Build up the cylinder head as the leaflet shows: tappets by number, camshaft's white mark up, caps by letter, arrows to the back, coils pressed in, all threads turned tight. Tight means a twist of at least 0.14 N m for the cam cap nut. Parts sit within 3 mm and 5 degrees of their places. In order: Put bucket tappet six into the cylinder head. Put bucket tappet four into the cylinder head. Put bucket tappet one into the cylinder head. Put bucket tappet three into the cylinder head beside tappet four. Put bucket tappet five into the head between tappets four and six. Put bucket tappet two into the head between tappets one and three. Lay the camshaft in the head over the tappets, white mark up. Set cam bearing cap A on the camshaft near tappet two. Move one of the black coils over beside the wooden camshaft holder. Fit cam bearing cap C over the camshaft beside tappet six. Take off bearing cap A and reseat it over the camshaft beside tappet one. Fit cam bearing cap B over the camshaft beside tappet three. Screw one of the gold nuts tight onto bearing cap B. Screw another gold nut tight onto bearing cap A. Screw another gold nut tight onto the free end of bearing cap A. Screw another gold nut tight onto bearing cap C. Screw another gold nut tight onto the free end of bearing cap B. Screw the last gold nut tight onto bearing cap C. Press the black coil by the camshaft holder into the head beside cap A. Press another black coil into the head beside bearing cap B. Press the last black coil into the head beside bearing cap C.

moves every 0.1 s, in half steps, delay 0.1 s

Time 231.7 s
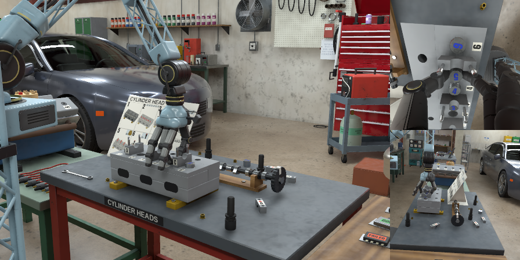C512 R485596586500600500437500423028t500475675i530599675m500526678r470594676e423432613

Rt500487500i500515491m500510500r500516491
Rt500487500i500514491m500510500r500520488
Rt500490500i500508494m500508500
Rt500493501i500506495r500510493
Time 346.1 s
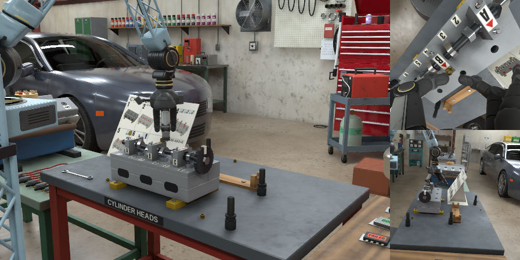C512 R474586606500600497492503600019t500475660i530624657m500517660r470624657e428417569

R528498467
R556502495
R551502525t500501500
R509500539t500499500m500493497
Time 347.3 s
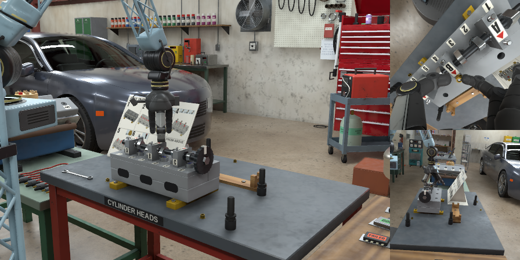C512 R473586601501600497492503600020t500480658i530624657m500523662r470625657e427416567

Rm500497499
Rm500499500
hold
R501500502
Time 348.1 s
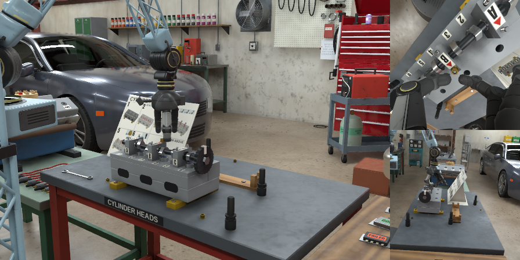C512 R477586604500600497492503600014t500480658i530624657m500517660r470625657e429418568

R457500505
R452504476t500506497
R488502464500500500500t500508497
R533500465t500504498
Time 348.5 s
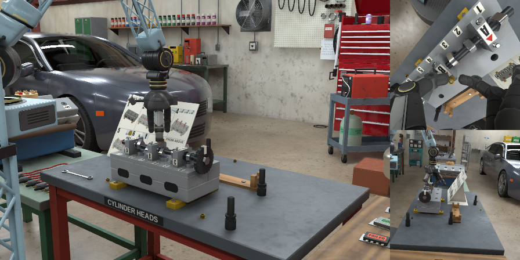C512 R469586604500600497492503600016t500478659i530624657m500517660r470625657e426416569

R554500495t500501500e528516484
R551500525m500495498e529520501
R509502539m500493497e509510518
R465500536m500498499
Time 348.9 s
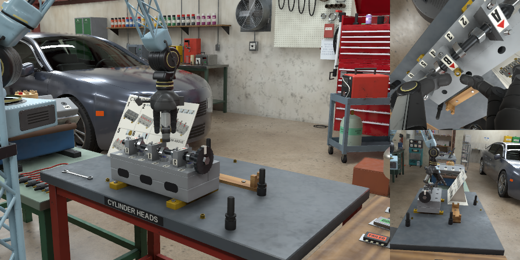C512 R477586603500600497492503600015t500481658i530624657m500519661r470625657e430418567

R446498505
R440502470t500503498
R469502461t500506496
R528498469
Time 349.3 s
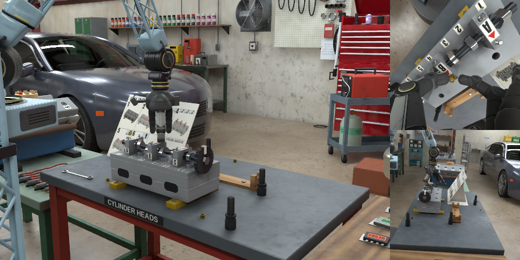C512 R469587604500600497492503600016t500478659i530624657m500517660r470625657e426416569

R555502497t500501499
R550500523
R509500537t500500501m500494498
R467500537m500498499
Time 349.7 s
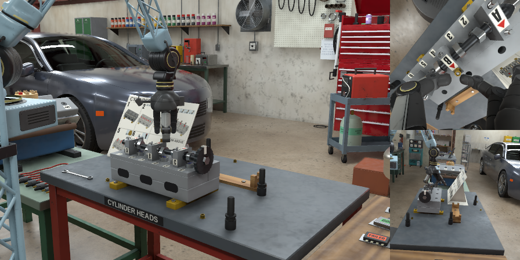C512 R477586603500600497492503600015t500480657i530624657m500519661r470625657e430418567

R455500505
R452502472
R468504459t500505497m500501500
R515498468t500504498
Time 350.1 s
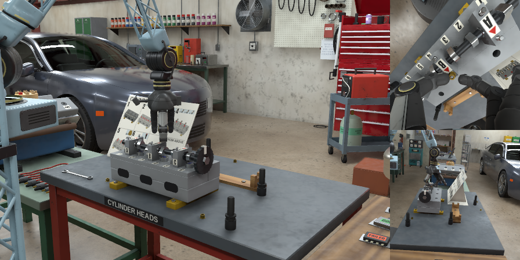C512 R471587604500600497492503600016t500478659i530624657m500517660r470625657e427416569

R543502495t500501499
R548500522
R509500537m500494498
R467500537m500498500
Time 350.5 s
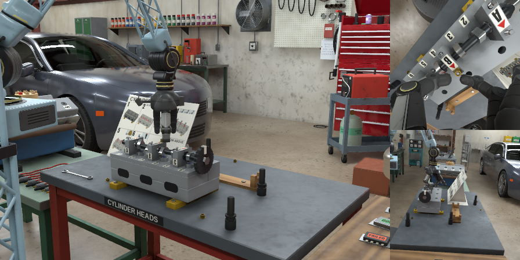C512 R477586603500600497492503600016t500480657i530624657m500519660r470625657e430418567

R455500505
R453504474t500503499
R464504454
R479502454
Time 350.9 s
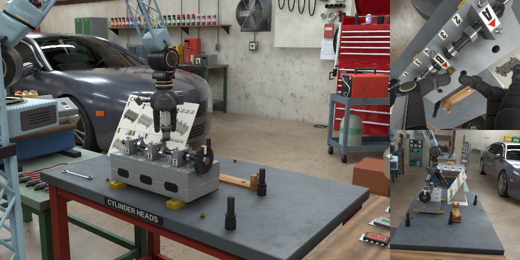C512 R476586606502600498491503600013t500481657i530624657m500518660r470625657e428417569

R513496490
R536502520
R527500519m500493497
R506498509m500497499
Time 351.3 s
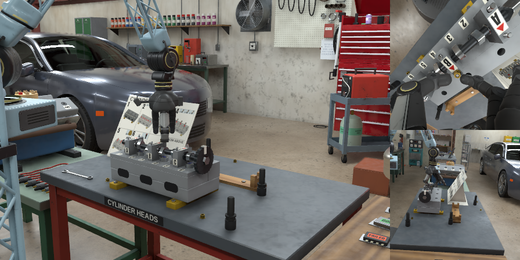C512 R476587603500600497492503600015t500481657i530624657m500519661r470625657e429418568

Rm500499500
R500500500
Rm500501500
hold
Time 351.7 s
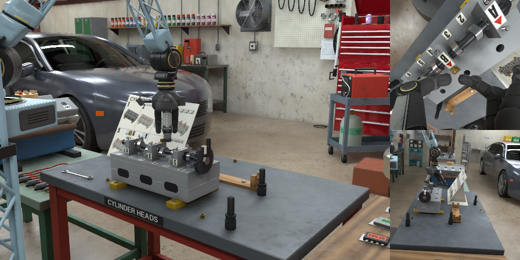C512 R477587604500600497492503600013t500481658i530624657m500517660r470625657e429418568

R497500499497498499500
R487502499493482499500
R477502501488470498500
R480502499491476499500
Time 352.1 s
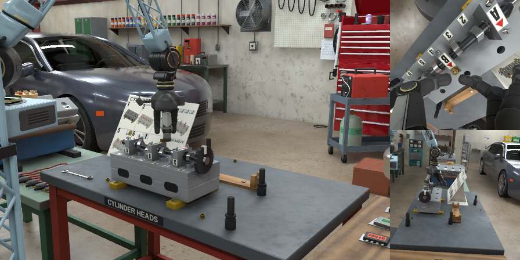C512 R476587604501600494487506599013t500481658i530624657m500518660r470625657e429418570

R491502499
hold
hold
hold
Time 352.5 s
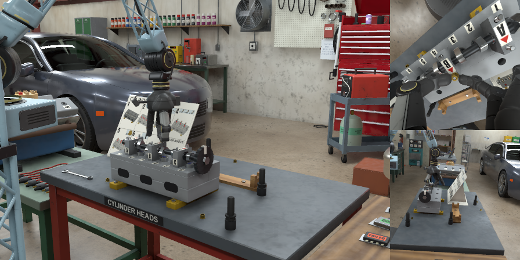C512 R473587604502600491476509597014t500481658i530624657m500518660r470625657e427417572

R500502500t500503500m500496500
R499504498499502498500t500500501m500495500
R497504499499506498500t500500501m500495500
R497504499500510500500t500499500m500495500
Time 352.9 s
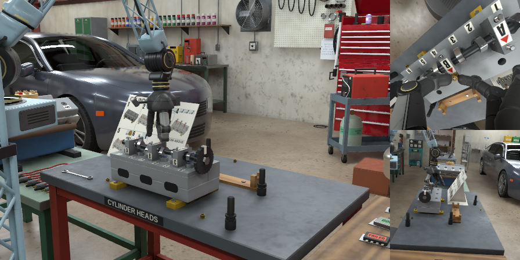C512 R473587604502600491477509597011t500481658i530624657m500516660r470625657e427417573

R499504498500514500500t500505497i500499501m500494497
R501504497500514500500t500515491i500495504m500480487r500497503
Rt500523485i500493506m500469476r500493506
Rt500524484i500492506m500466473r500492506
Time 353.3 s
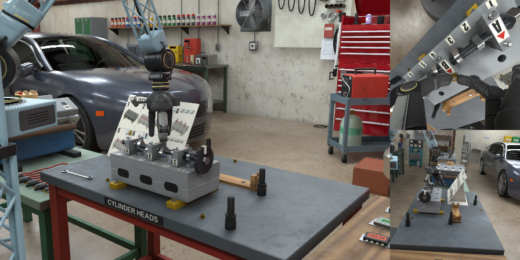C512 R473587604502600491485510598008t500482657i530623658m500513659r470624658e427417573

Ri500492506m500465473r500492506
R500504500498502501500t500523485i500492506m500464472r500492506
Ri500492505r500492505
R500504500i500492505r500492505
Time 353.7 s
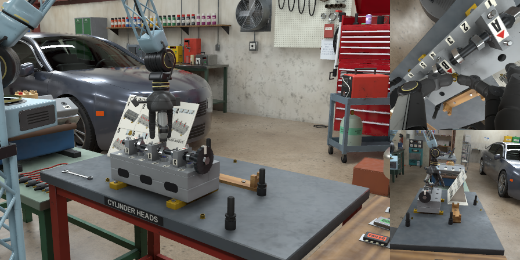C512 R473587604501600491486509599007t500483657i530613666m500514659r470614665e427417573

R500504500500504500500i500492505r500492505
R500504500500514500500i500492505r500492505e503502501
R500504500499526498500i500492504r500492505
R500504500497532499500i500491504m500464471r500493504
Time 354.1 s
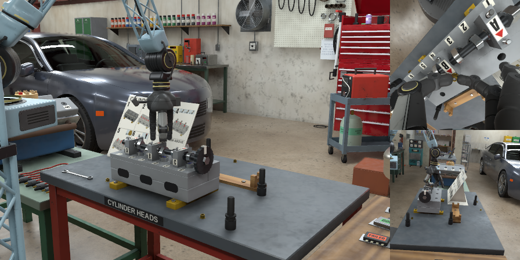C512 R473587604501600491490509599007t500483657i530604672m500514660r470604672e427418573

R500504500498534501500
R500504500500534500500
R500504500499534498500
R500504500497534499500
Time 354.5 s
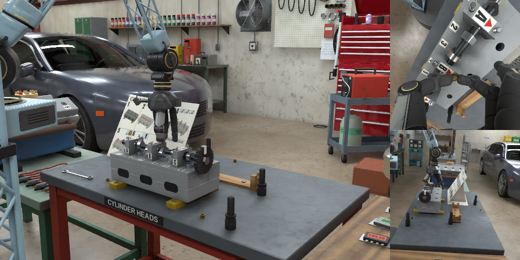C512 R473587604499600491510509599007t500483657i530596675m500514660r470598675e427418574

R500506500498532501500
R500506500500522500500
hold
hold
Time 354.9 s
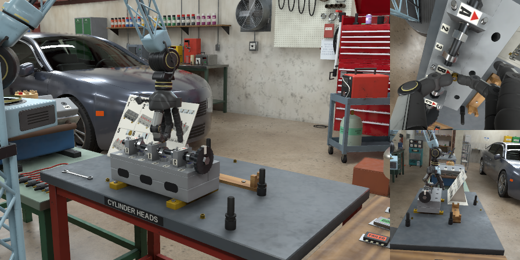C512 R473587604497600491532509594008t500483657i530595675m500514660r470598675e427418576

Rt500518489m500471480
Rt500506497m500488495
R500504500t500499500m500499500
Rm500501500
Rt500499500
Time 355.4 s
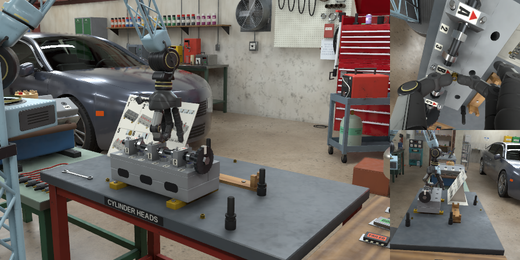C512 R473587604497600491533509594008t500483657i530595675m500514660r470598675e426418576

Rt500499500m500501500
Rt500497500i500502499m500503500r500502499
Rt500495500m500505500
Rt500495500m500506500
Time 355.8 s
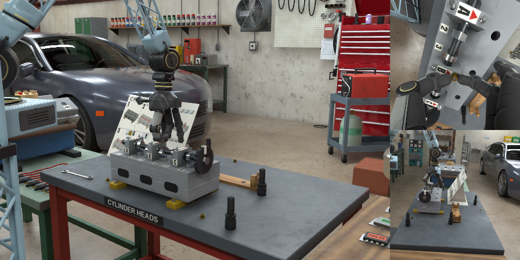C512 R473587603497600491533510594013t500480657i530596675m500516660r470598675e427418576

Rt500497500
Rt500499500m500504501
R500498500t500501500i500511494m500501500r500511494
R500496500t500501501i500515492m500499501r500515490
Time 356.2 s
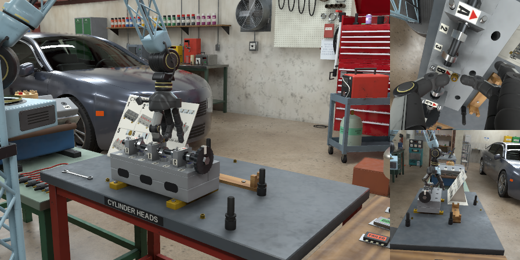C512 R473588604497600491533510594021t500476657i530597675m500521660r470599675e427418576

R500496500i500521487m500498500r500514491
Ri500516489r500511492
Ri500512491r500511491
Ri500507494r500508493
